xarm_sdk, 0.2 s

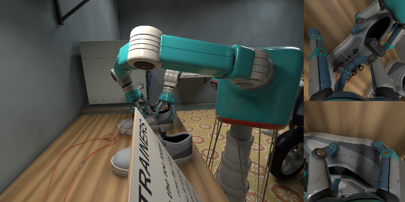R 370 172 53, 9 39 -92, -99 16 -3, 92, tips 0 -57 123, 59 0 123, 0 48 123, -54 0 123. L 451 235 90, -35 -22 -91, -71 -56 41, 0, tips 0 6 113, 92 0 112, 0 -6 114, -96 0 109. Base. Camera 100 817 364, 43 -85 -30, -89 -45 -3
right.set_servo_cartesian([369.9, 172.1, 53.5, -178.1, 23.5, -98.6])
right.set_gripper_position(617)
right.move_thumb(0.0, -57.0, 123.0)
right.move_index(58.6, 0.0, 123.3)
right.move_middle(0.0, 47.9, 123.2)
right.move_ring(-53.7, 0.0, 123.2)
left.set_servo_cartesian([451.1, 235.4, 90.3, 155.5, 2.2, -52.7])
left.set_gripper_position(0)
left.move_thumb(0.0, 6.0, 113.4)
left.move_index(92.2, 0.0, 112.1)
left.move_middle(0.0, -6.3, 114.0)
left.move_ring(-96.1, 0.0, 108.6)
base.move(0.0, 0.0, 0.0)

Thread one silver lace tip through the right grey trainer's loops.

right.set_servo_cartesian([369.6, 172.3, 52.8, -178.7, 23.7, -98.7])
right.set_gripper_position(516)
right.move_thumb(0.0, -19.5, 117.0)
right.move_index(11.6, -11.0, 114.3)
right.move_middle(-2.0, 11.9, 113.2)
right.move_ring(-5.7, -11.0, 109.2)
left.set_servo_cartesian([453.7, 231.7, 91.9, 155.5, 2.2, -52.7])
left.set_gripper_position(3)
left.move_thumb(0.0, -2.0, 107.4)
left.move_index(95.2, 0.0, 109.0)
left.move_middle(0.0, 5.7, 105.0)
left.move_ring(-95.1, 0.0, 109.6)
